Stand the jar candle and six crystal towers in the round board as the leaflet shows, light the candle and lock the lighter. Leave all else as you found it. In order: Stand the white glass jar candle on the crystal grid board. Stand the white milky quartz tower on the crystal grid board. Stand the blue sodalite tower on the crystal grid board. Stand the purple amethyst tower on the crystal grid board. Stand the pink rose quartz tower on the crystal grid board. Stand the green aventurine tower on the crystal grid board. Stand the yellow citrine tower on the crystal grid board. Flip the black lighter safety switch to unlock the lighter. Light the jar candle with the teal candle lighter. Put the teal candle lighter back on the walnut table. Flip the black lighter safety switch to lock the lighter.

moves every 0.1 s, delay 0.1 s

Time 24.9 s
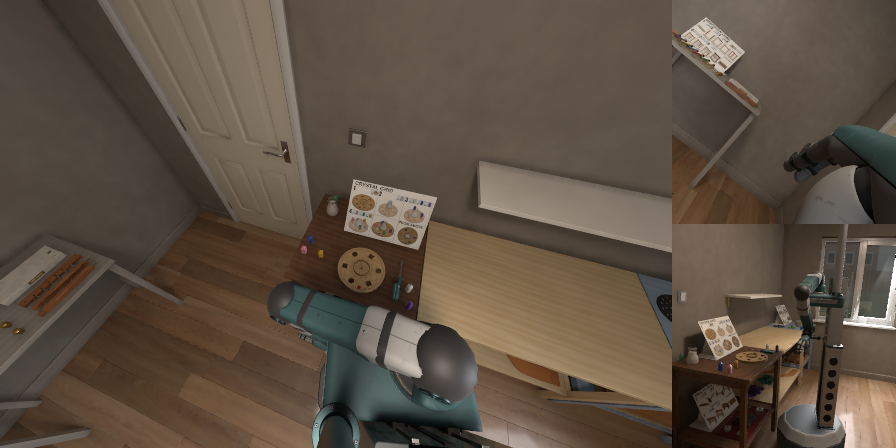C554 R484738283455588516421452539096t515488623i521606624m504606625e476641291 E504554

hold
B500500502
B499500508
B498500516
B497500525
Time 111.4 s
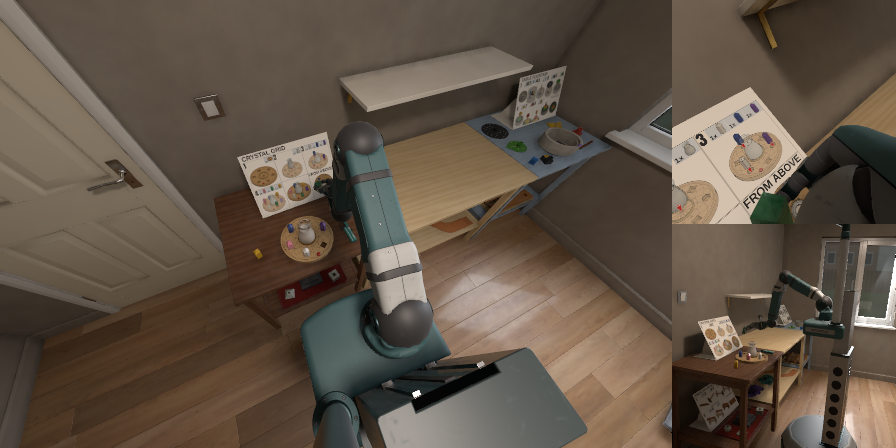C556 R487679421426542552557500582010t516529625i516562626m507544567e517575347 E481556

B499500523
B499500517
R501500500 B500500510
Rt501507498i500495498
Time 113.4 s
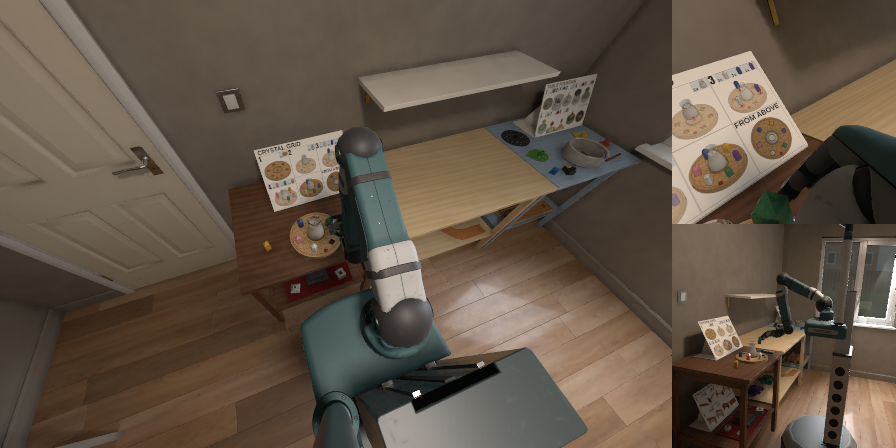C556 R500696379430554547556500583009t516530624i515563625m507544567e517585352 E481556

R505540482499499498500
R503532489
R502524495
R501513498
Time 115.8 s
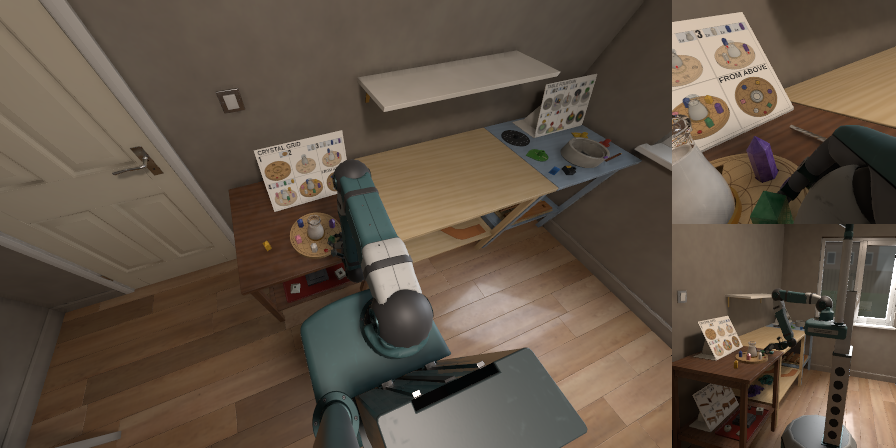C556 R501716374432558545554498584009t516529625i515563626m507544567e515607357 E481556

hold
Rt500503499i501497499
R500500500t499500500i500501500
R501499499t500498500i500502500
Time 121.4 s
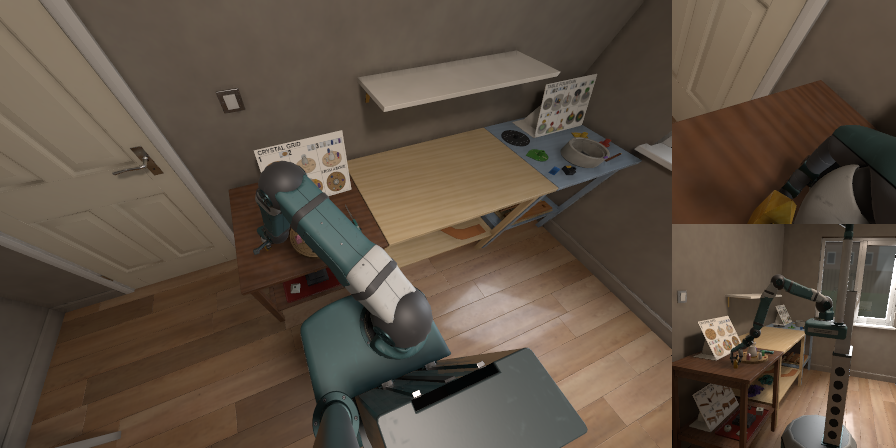C556 R429718369485598490446500584008t515531625i515565626m507544570e479585330 E481556

R502501501495513509500
R502501500495513509500m500500498
R503501500496512510500
R502502500496512510500
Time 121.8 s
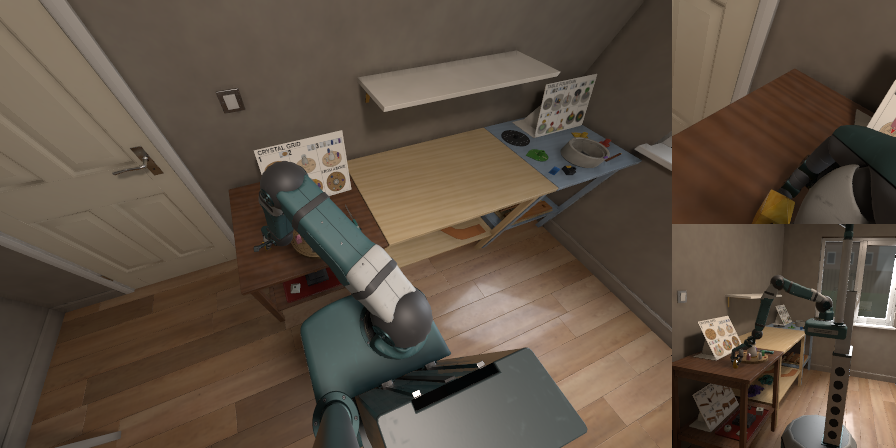C556 R429718369469594488463500593008t515531625i516565625m507544567e479586331 E481556

R502502500496512511500
R502501500497509509500
R502500500499504504500
R501493502
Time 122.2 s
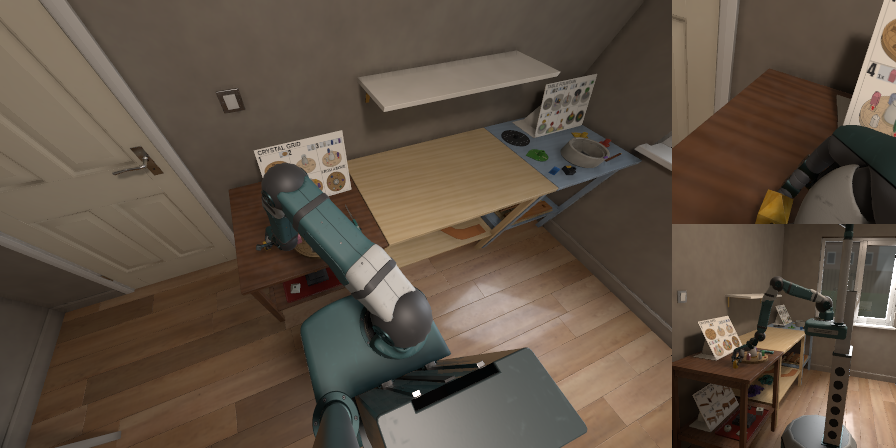C556 R429718369456589489475500597008t515531625i515565625m507544567e479588332 E481556

R501482504
R504475513500502499500
R509473528500504499500
R516479537501505498500
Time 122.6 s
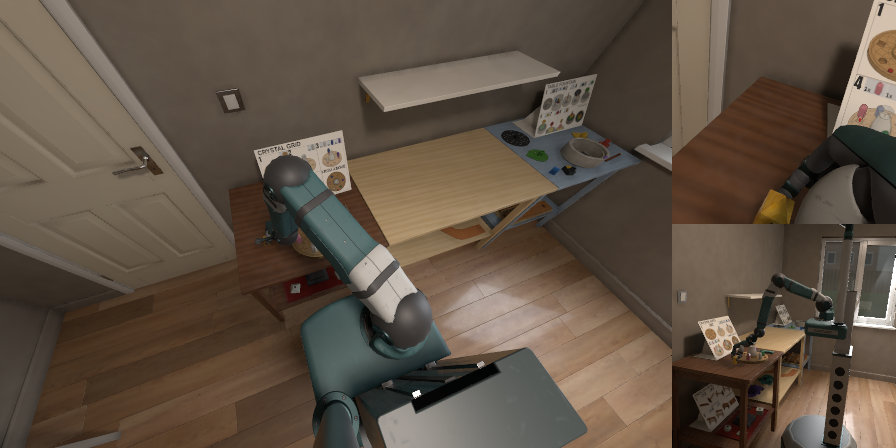C556 R431709376457590490479500598008t515531625i515565625m507544567e484580332 E481556

R525490540501505497500
R531497539501506496500
R532499540500506497500t502506499
R533500540500506497500
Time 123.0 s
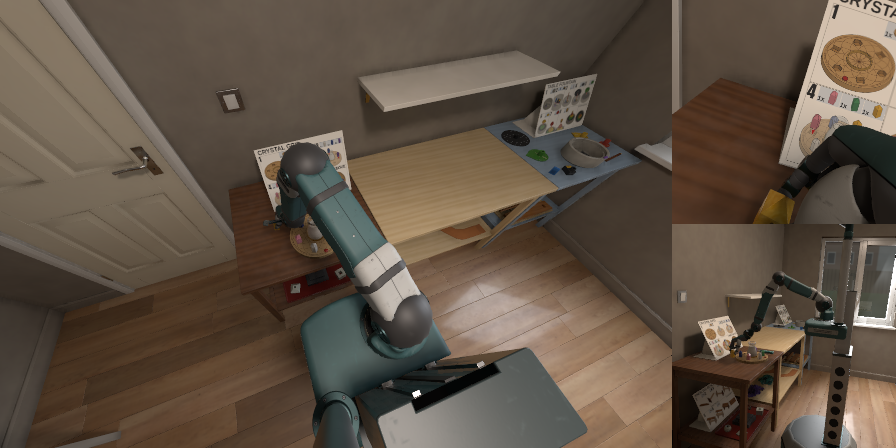C556 R443706393461592495487500599008t515531625i515565625m507544567e492579338 E481556

R534500540501506497500
R537499535501506497500
R542499526500506497500
R547499515500506497500
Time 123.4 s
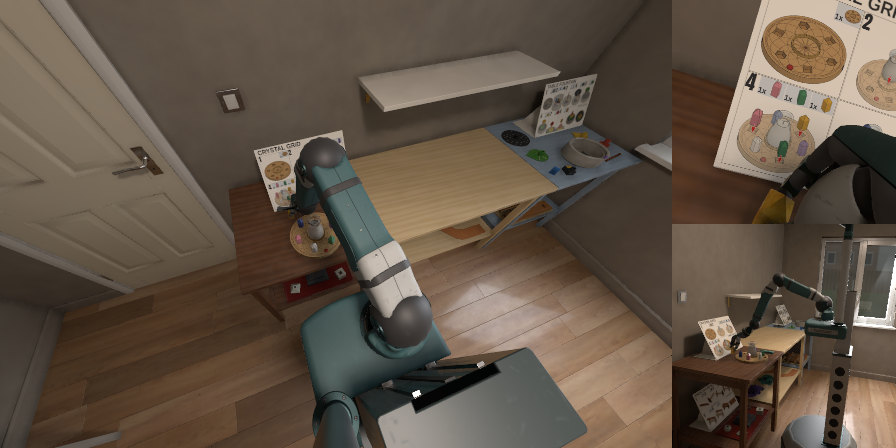C556 R459706407464593499496500600008t516531625i515565626m507544567e501580343 E481556

R550500503500506497500
R548501496500505497500
R543503495500505498500
R532508497500504498500
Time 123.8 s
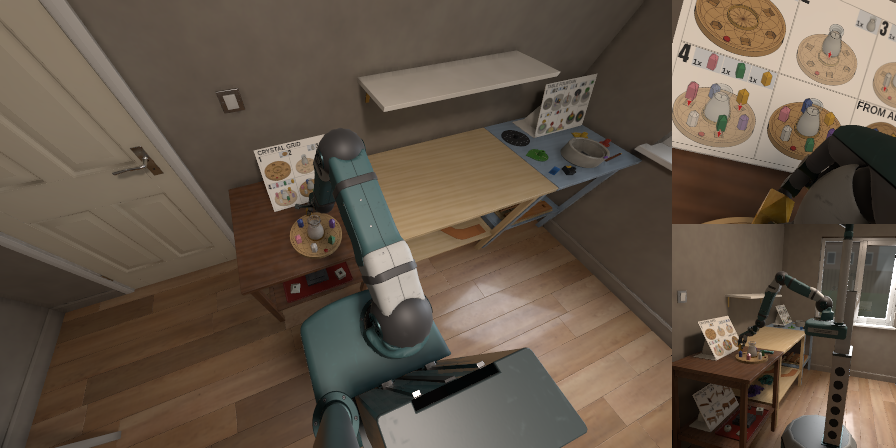C556 R478707407468595501504500600008t516531625i515565626m507544567e510577346 E481556

R517515499
R507514500
R502507500
hold
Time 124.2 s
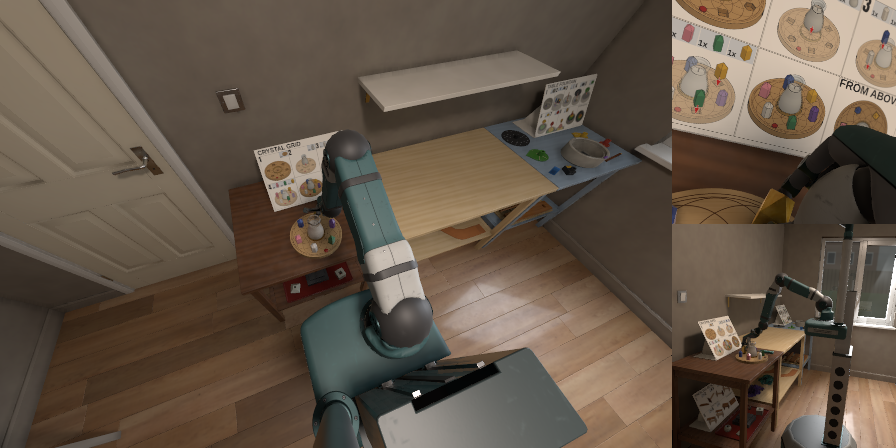C556 R483712407469595502506500600008t516531625i515565626m507544567e511580348 E481556

hold
hold
hold
R501500500501499499500
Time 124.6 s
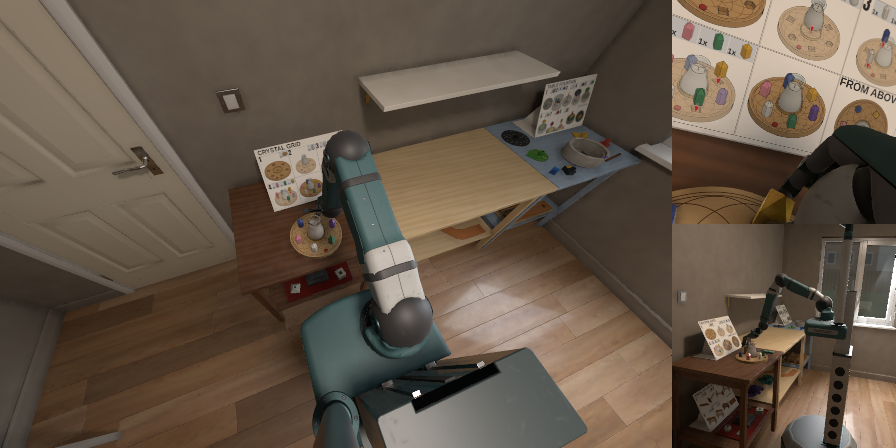C556 R483712407469595502506500600008t516531625i515565626m507544567e511580348 E481556

R501502499502498499500t500505498
R500504499
R500505500
R500505500
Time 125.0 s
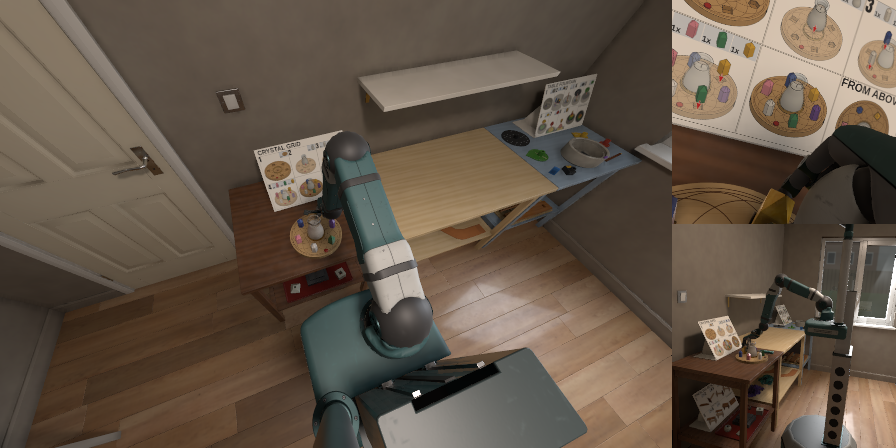C556 R483713407470595503504498600008t516531624i515565626m507544567e511582349 E481556

R500505500
R500504500
R500504500
R500504500
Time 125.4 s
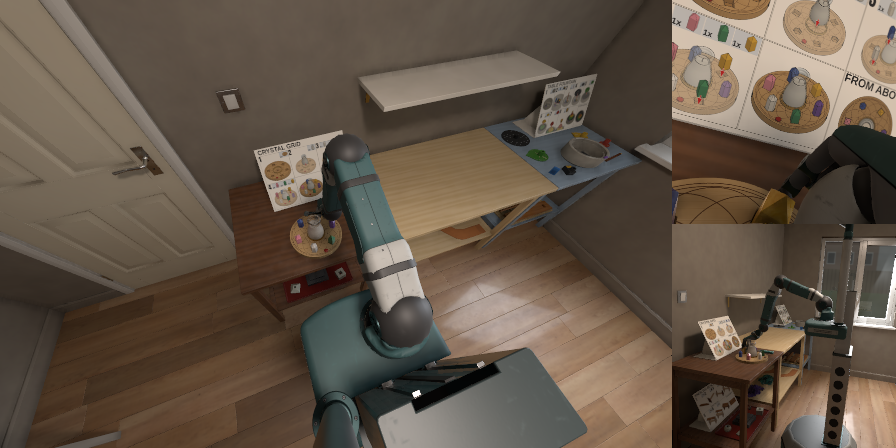C556 R483715407470595503504498600008t516531624i515565626m507544567e511583349 E481556

R500503500
hold
hold
hold
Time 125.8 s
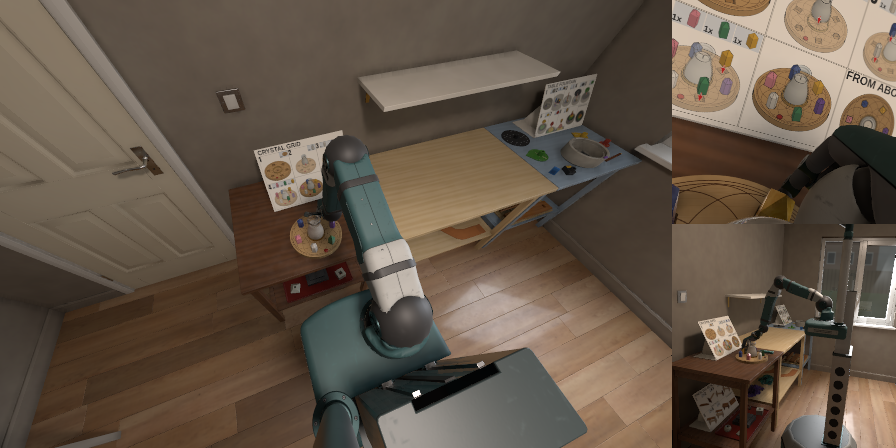C556 R483716407470595503504498600008t516531624i515565625m507544567e511584350 E481556

hold
hold
hold
hold
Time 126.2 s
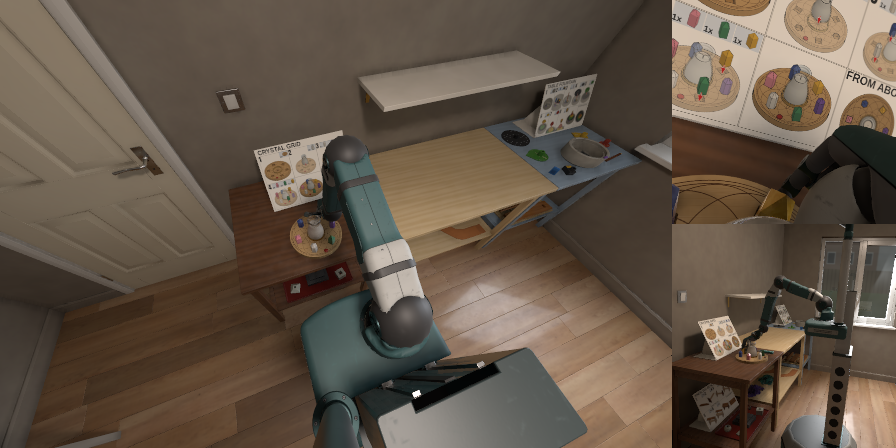C556 R483716407470595503504498600008t516531624i515565625m507544567e511584350 E481556

Rt500503499i500497499
Rt499500500i500499500
R500499499t500498500i500502500
R500496499t500496500i500505500
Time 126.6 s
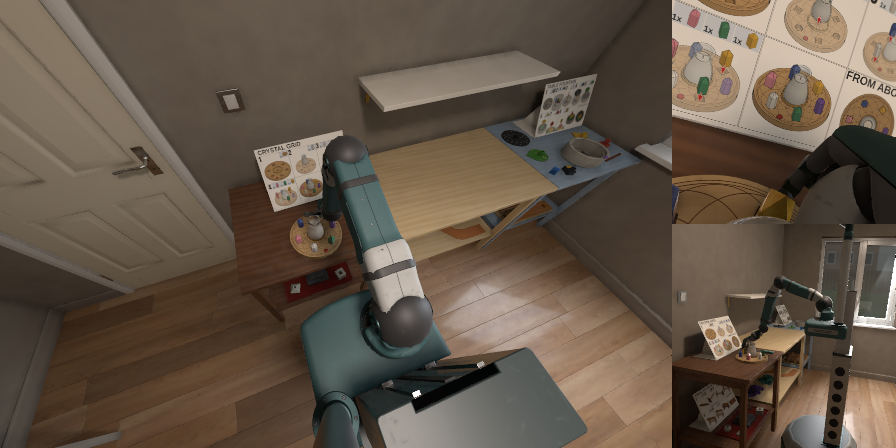C556 R483716406470595503504498600010t515530624i515566626m507544567e511584350 E481556

R502485500t500490500i500509500m500500502
R506475500500500499500t500492500i500507500m500501503
R513472497501497495500i500503500m499500505
R519475496503492491500t500498500m499500505
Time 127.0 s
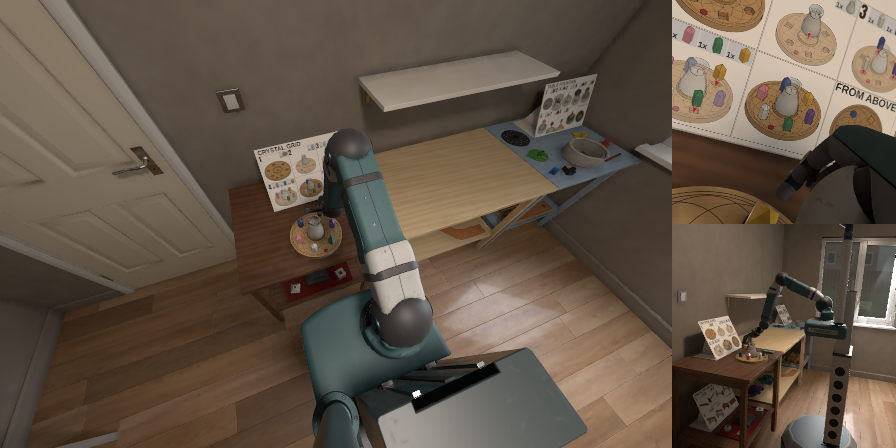C556 R486707406473596503502497600022t515522624i515574626m507544570e513576346 E481556

R523482496504489488500i500499500
R524489495504488487500m500500502
R523494495504488487500
R524496495504488487500m500500501
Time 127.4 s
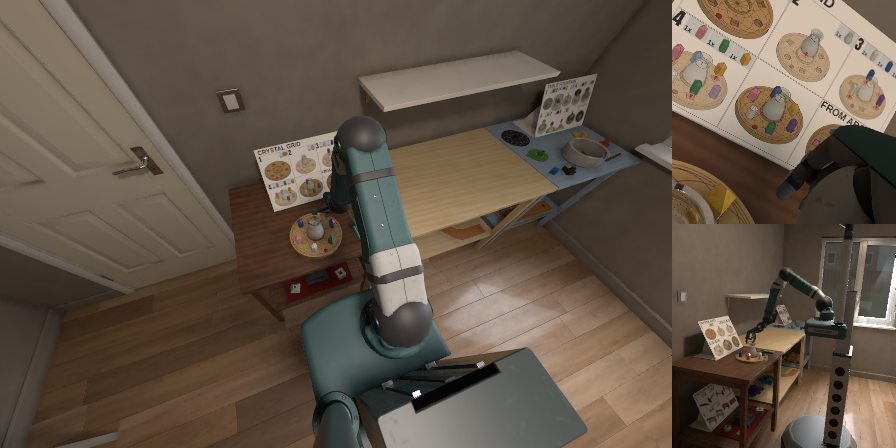C556 R497702404490599506484492598023t515521624i515573626m506544573e518569344 E481556

R524498495503488486500
R524499495503488486500
R524501495503488486500
R524501495503488486500
